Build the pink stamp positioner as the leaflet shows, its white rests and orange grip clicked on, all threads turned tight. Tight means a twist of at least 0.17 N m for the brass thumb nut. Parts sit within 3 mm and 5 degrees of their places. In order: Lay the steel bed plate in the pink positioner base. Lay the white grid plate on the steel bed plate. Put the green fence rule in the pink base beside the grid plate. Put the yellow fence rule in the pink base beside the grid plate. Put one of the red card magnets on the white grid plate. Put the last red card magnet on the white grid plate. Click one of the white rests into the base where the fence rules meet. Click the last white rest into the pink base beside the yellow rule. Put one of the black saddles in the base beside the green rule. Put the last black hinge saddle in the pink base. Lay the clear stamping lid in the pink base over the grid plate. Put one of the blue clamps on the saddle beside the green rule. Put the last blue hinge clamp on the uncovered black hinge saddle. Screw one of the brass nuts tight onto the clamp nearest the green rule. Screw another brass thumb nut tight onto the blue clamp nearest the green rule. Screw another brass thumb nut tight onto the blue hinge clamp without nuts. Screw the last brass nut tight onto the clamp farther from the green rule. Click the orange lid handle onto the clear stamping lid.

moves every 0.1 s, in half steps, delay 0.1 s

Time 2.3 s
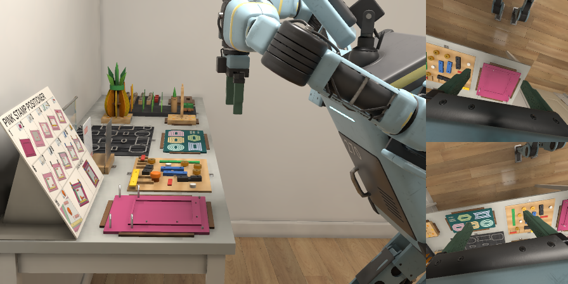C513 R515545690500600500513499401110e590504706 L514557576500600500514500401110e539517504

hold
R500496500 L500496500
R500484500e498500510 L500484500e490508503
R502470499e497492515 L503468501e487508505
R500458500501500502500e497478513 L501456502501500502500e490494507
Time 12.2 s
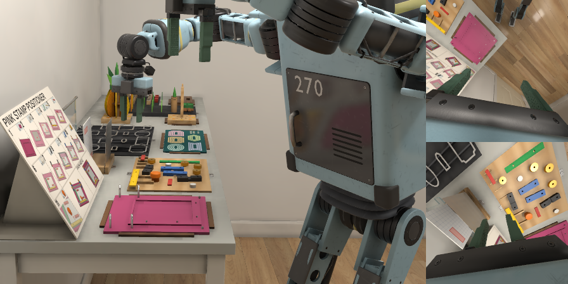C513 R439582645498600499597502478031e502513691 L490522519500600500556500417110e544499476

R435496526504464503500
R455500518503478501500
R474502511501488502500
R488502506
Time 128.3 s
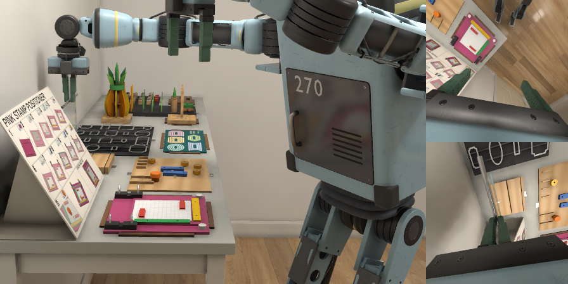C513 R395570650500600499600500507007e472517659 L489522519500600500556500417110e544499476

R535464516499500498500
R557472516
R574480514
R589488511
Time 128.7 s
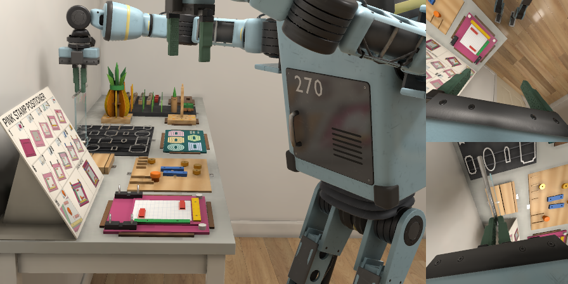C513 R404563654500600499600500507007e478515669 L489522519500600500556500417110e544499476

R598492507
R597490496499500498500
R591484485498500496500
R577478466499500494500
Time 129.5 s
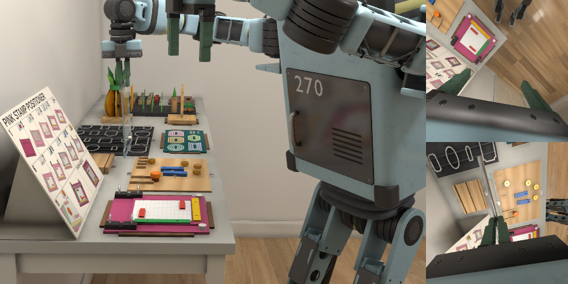C513 R438556642507600500600493506007e496515688 L490522519500600500556500417110e544499476

R546492405501500488500
R546494405501498488500
R549498406501498488500e458494461
R549502406501500488500e459492458
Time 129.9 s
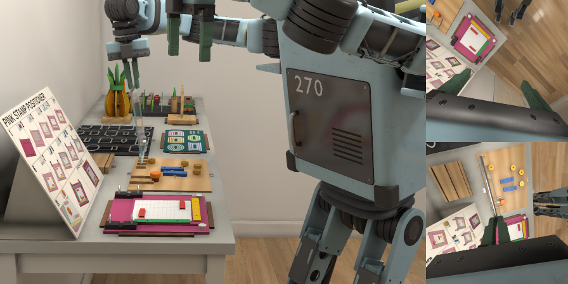C513 R449554622516599501598484507007e488515681 L489522519500600500556500417110e544499476

R547502407501500488500e459494454
R547506407500500487500e458498447
R547506407501500488500e459498445
R548514408501500488500e458502439
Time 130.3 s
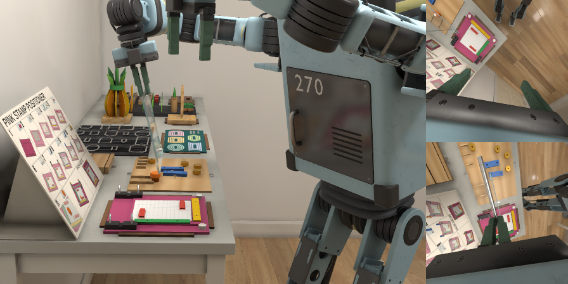C513 R459555601525597501597475507007e480514671 L490522519499600500556500417110e545498476

R545514408501500488500e458504436
R546516409501500488500e462504430
R547522411501500488500e466508428
R545526412499500489500e469510426
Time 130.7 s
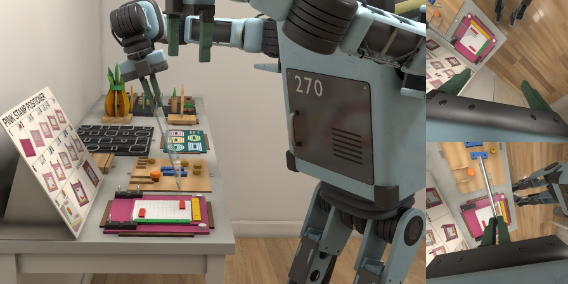C513 R470560581533594502594467506007e470515657 L489522519500600500556500417110e544499476

R543532417501500488500e473516424
R537532427e479516432
R528528441500500496500e487514444
R520524461e492512462
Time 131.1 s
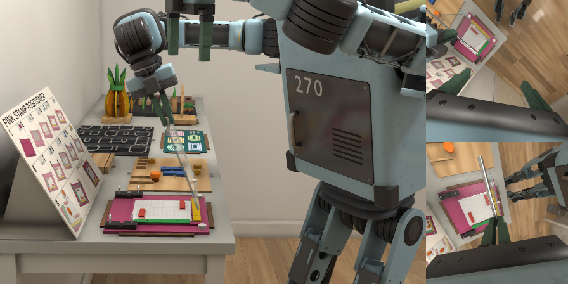C513 R478566564539592503592461506007e465517641 L489522519500600500556500417110e544499476

R512512476
R505508488
hold
hold
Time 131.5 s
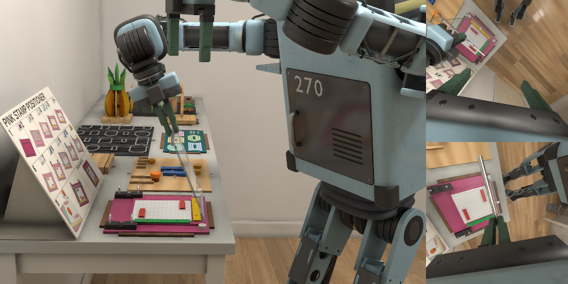C513 R481569559540592503591460506007e463519635 L489522519500600500556500417110e544499476

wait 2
R501500502
R504504503
R504510503501498497500
R504510503
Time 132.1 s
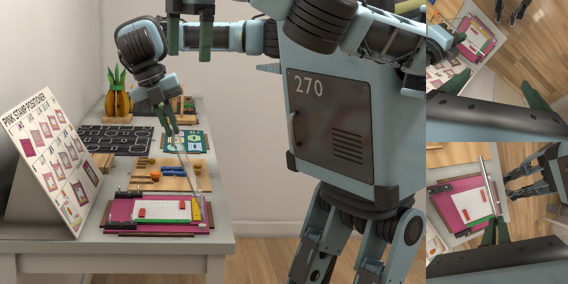C513 R481570560540592503591460506007e463519635 L489522519500600500556500417110e544499476

R503508501
R500504500
R496504500501500497500
R491504500502500495500
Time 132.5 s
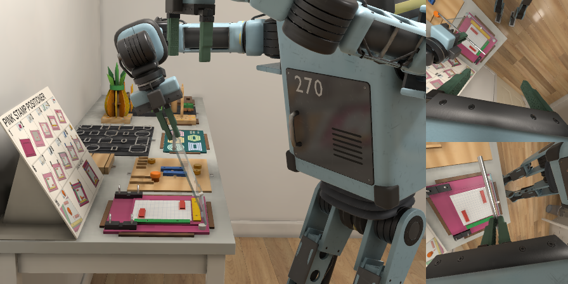C513 R481572560541591503591459507007e463521635 L489522519500600500556500417110e544499476

R479510499500500491500
R468516498500500491500
R456526498502500490500
R449534497501500493500
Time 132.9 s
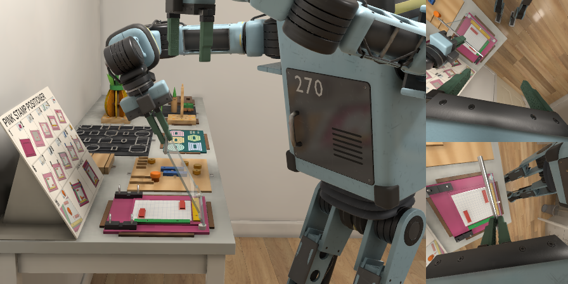C513 R476575560547588504588453507007e463522634 L490522519500600500556500417110e544499476

R445544497
R445550497
R450554499
R454558498e501516475
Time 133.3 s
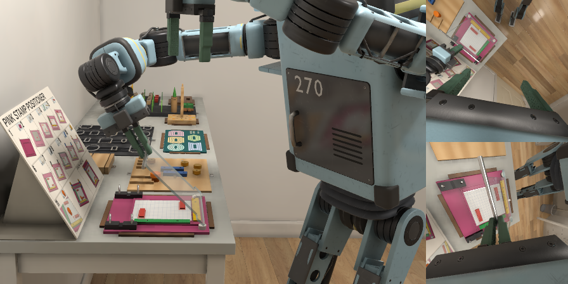C513 R464584559550587504586450507007e463527629 L489522519500600500556500417110e544499476

R459566498
R463566498
R470568499
R477566498
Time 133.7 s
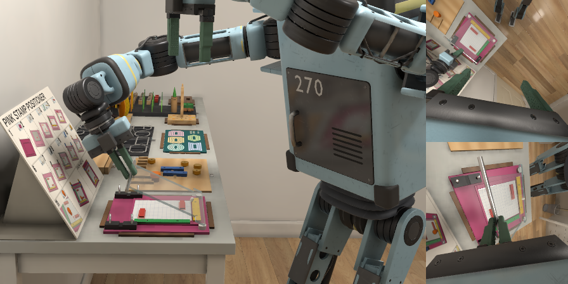C513 R456598558550586503586450506009e464532623 L489522519500600500556500417110e544499476

R486558498
R491546500
R495530498
R497518499501500502500
